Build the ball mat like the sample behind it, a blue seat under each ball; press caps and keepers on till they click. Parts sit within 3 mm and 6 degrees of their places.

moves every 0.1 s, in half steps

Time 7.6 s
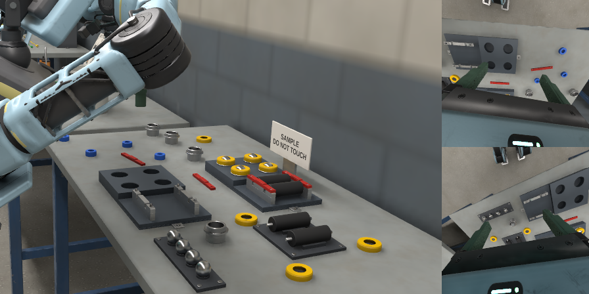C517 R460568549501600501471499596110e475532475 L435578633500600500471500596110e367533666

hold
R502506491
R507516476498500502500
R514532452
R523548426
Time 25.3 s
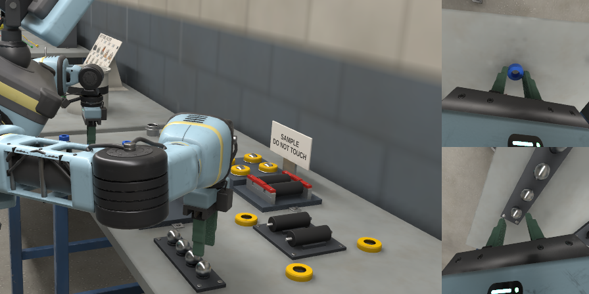C517 R500627503500600500536500593042e475571429 L410635685500600500471500596032e333582671

L523418456
L538430430
L548454410498500500500
L552476399
L553490396
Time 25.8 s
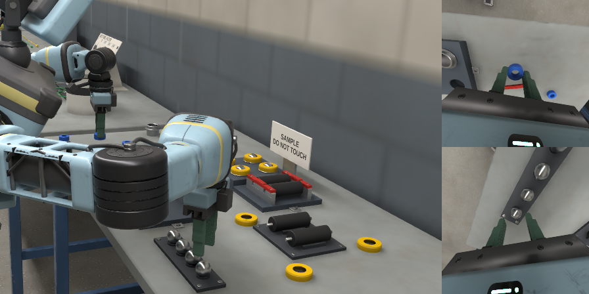C517 R500627503500600500536500593042e475571429 L421621663500600501471499596032e344579675

L555498394
L555500394
Re502500500 L555502394e596472510
L553508396e603466503
L548512408
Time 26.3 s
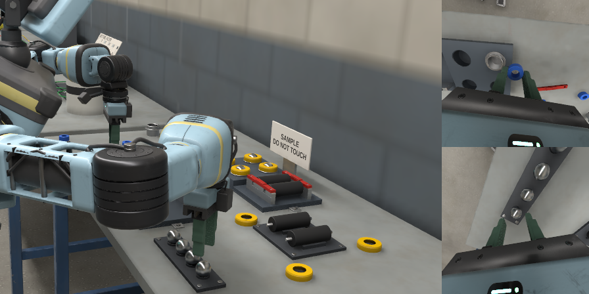C517 R500627503500600500536500593042e475571429 L435622634500600501471499596032e370572679

L539520422
L526522449498500498500
L511522477
L503514493
hold
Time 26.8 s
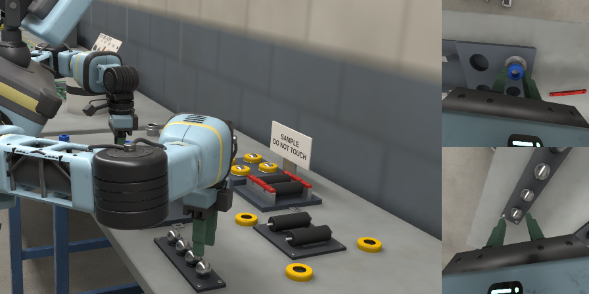C517 R500627503500600500536500593042e475571429 L440626625500600500471500596032e383571678

hold
hold
L500500500
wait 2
R500520502 L502510502
R502538502 L505520503
R502542502 L502522502
R500536500 L500518500
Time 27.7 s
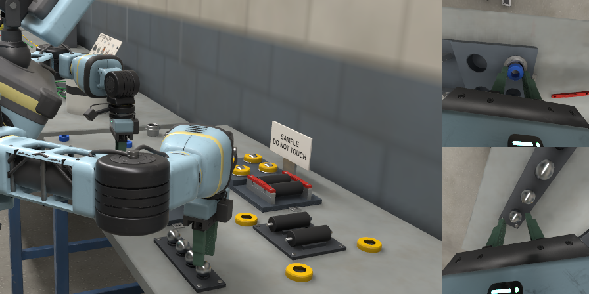C517 R500634503500600500536500593042e475574430 L441630625500600500471500596032e384572678

R500526500 L500514500
R500516500500500500460 L500510500500500500513
R500506500500500500460
R500502500500500500460
R500500500
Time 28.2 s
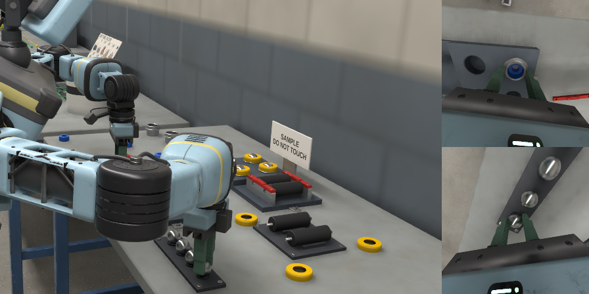C517 R500638503500600500536500593029e476576430 L441632625500600500471500596045e384573678

R500496500 L500498500
R500478500 L500484502
R497456503 L500466508500500500517
R482432520 L503460542
R460418541e513460524 L507462580
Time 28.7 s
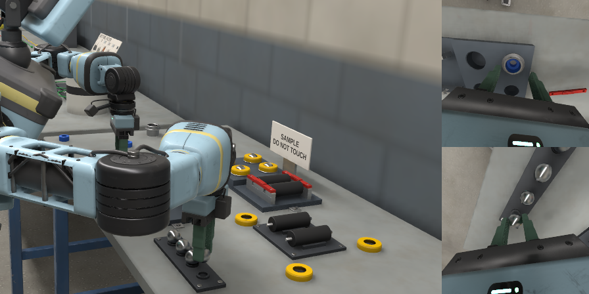C517 R499629505500600500536500593029e476573431 L441626629500600500471500596062e381571678

R436436565500500500500e521462542 L508476605e446500505
R419464581e529474561 L508486613e451500502
R415486588e535482576 L508494615
R413494588e533484587 L508498615502500500500
R411494591e530482600 L510498612
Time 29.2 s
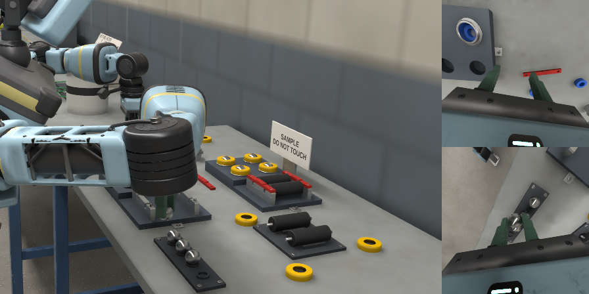C517 R477619526500600500536500593029e484565449 L444621659500600499471501596062e369572679

R411496589e523482610 L508498613
R411496589e516480613 L508498615
R413496588e507484619 L508502613
R413496588e497482621 L507508599
R413498588 L507510582
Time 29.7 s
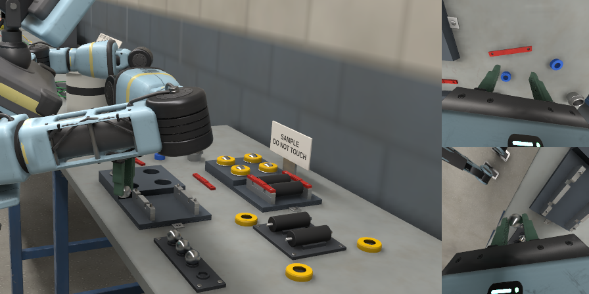C517 R452618550500600499536501593029e487560481 L446622689500600499471501596062e369573679

R420504583 L505514554
R430508572 L504518528
R451514547502500500500 L502512510
R474518524
R491512508
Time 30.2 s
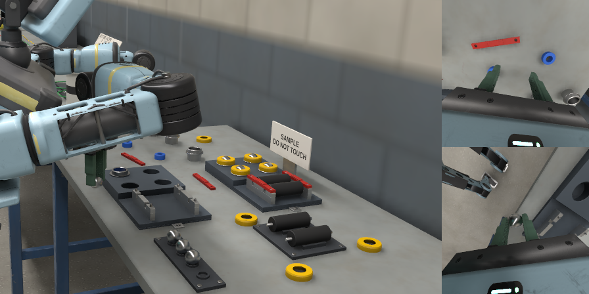C517 R435621566500600500536500593029e482560504 L447624697500600499471501596062e371574679

hold
hold
hold
B500501500
B502505500
B504510500
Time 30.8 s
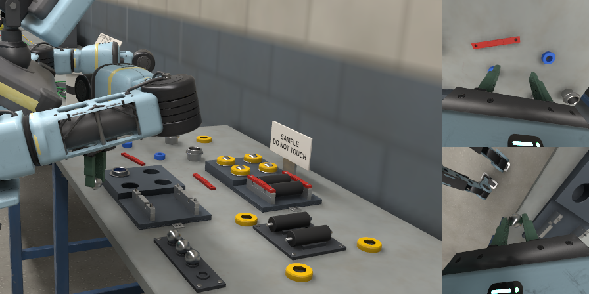C517 R435622567500600500536500593029e482560505 L447624697500600500471500596062e371574680

B507515501
R501500504 B509520501
L500502502 B510524501
B511528501
B513531501
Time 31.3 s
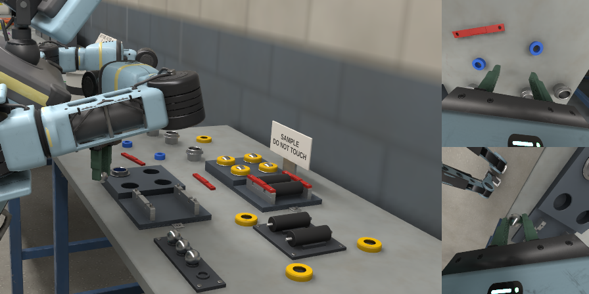C517 R437622580500600500535500594029e483560518 L447624710500600500471500596062e372574692

B514533501
B515535501
B515536501
B515536501
B515535501
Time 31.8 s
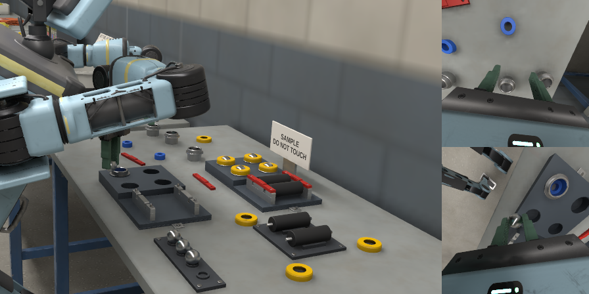C517 R438622601500600500535500594029e485560539 L449624732500600500470500596062e373574713

B515534502
B514532502
B512529501
B511526500
B509522501
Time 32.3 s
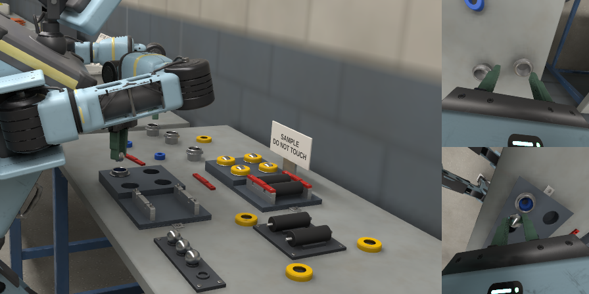C517 R440622620500600500535500594029e487560558 L450625751500600500470500595062e375574732

B507517501
B505513500
B503508500
hold
hold
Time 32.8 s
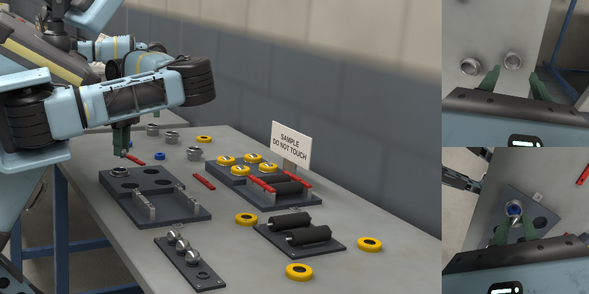C517 R440622627500600500534500594029e488560565 L450625758500600500470501595062e375574738

hold
hold
hold
hold
hold
hold
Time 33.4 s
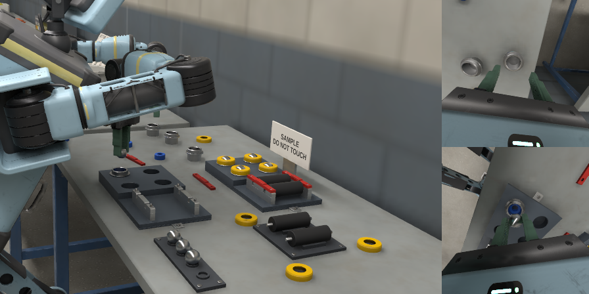C517 R440622626500600500534500594029e488560565 L450624757500600500470500595062e375574738

R496516501 L497514497
R494534501 L497528495
R496538501 L497536495500500502500
R498532502 L497536497
R498524500 L497530497
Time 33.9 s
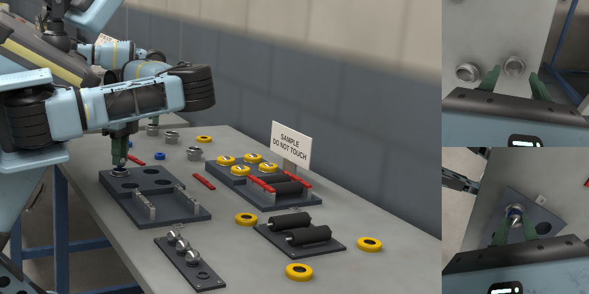C517 R440629627500600500534500594029e488564567 L450632756500600500470500595062e374575738

R500516500 L498522500
R500508500 L500514500
R500506500500500498512 L500510500500500500460
R500504500 L502504500500500500460
R500502500500500500500 L500500500500500500460
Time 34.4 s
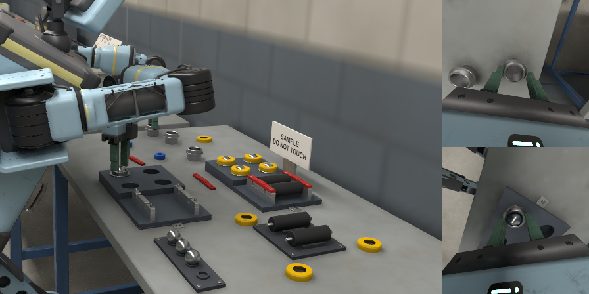C517 R440632627500600500534500594041e488566567 L449635756500600500470500595044e374576738

L500500500500500500460
R500496500 L500496500500500500490
R502480498 L500478500500500500490
R509464492500500500529 L502454498500500500490
R533460462 L502426481
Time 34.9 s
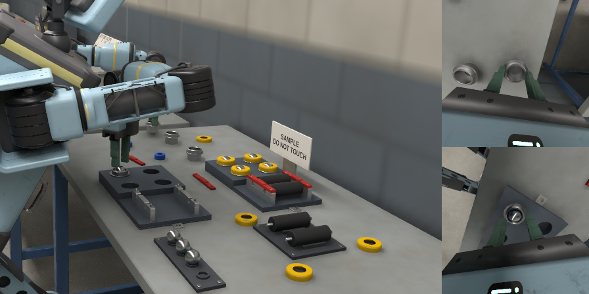C517 R440628626500600500534500594041e488564566 L449631756500600500470500595043e374575738

R561468432 L501410459
R578480414e526490382 L504424423
R581490411e518496375 L504456393500500500500
R581498411e510506373 L503480381e500490498
R581500411e500512375 L502492377e506486499
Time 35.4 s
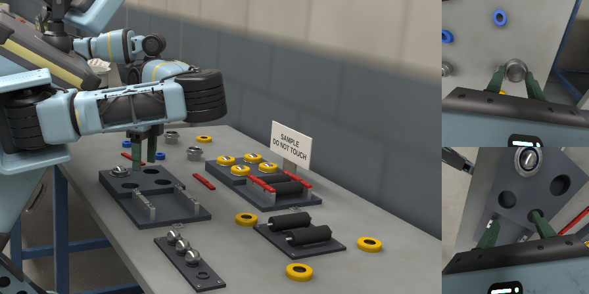C517 R461623605500600501535499594070e494562534 L450615734500600501470499595043e373572738

R581500411e490514377 L504496374
R581502411e481514381 L501500373498500500500
R581502411e473516391 L501500373
R580500413498500500500e468516398 L501500373
R580500413e462510410 L503498372
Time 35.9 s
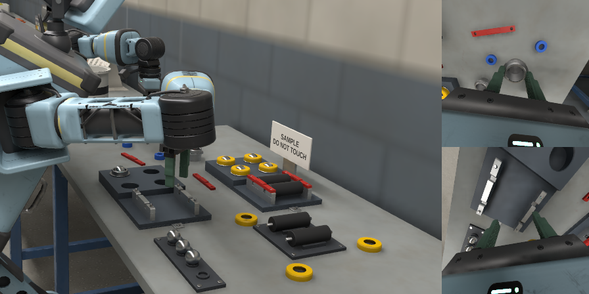C517 R483623580500600500534500594070e488567502 L450615700500600501470499595043e383568737

R582500413500500500500 L503498372
R581502411 L503500372
R581500411 L501500373
R582500413 L501500371496500499500e596474459
R582500413 L501500371e602470443
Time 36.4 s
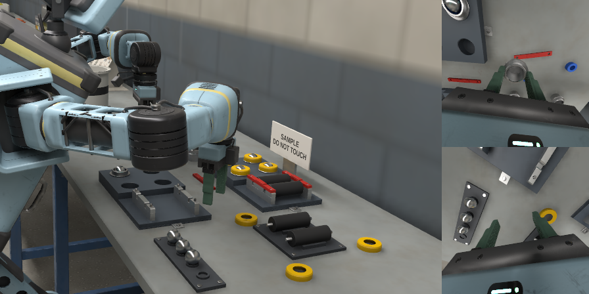C517 R506623556500600501534499594070e477570484 L450615666500600501470499595043e407562730

R581502411 L503500372498500500500e606470432
R581502411 L501500373e604472421
R582502413 L501500371e600478411
R582500413 L501500373e591478401
R582502413 L501502373498500500500e583482390
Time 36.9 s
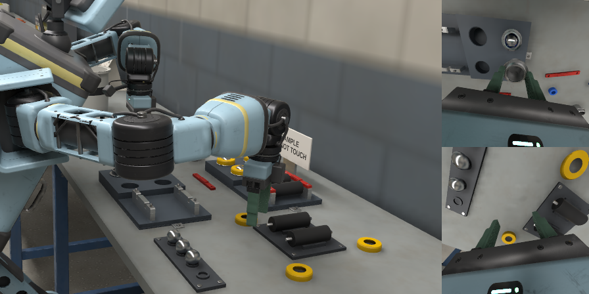C517 R529623532500600500534500594070e473572478 L450615632500600501470499595043e434554707

R580510415 L502510377e572490388
R572522425 L501524389
R560532438 L501536410
R538534465 L500538445
R516528488 L501530477
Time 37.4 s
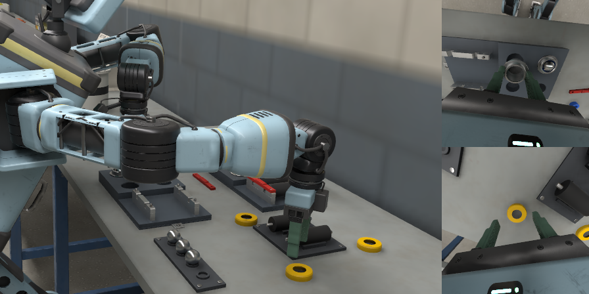C517 R546630513500600500535500594070e476575481 L450622606500600501470499595043e449555682

R504514501 L501518494
R500504502500500500500
hold
hold
hold
hold
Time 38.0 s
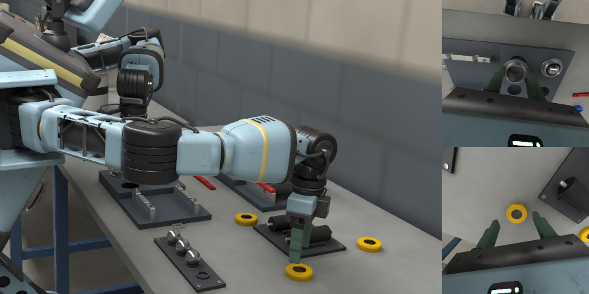C517 R547632513500600500535500594070e476575481 L450625605500600500470500595043e450557681

hold
R500500502 L500498502
hold
hold
hold
R502508502 L499506504
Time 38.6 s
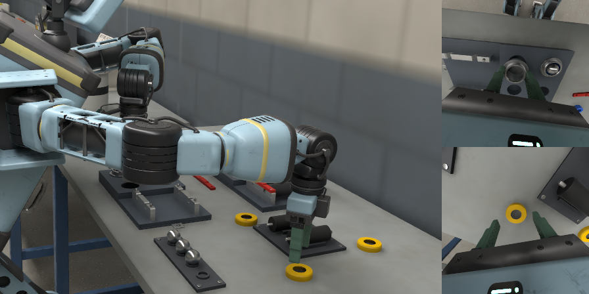C517 R547632513500600500535500594070e476575481 L450625605500600500470500595043e450557681

R506518501 L497512507
R506528501 L497514507
R504532499 L498514502
R502530500e503500503 L498518500
R502522500e500498502 L498524500
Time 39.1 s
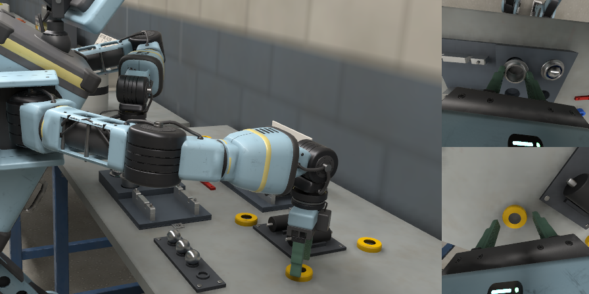C517 R548639513500600500534500594070e477577483 L450630606500600500470500595043e450559682

R500514500e500504500 L500526500
R498512500 L500526502
R500510500 L500518502
R500506500500500500460 L500510502500500500512
R500502502500500500460 L500506502
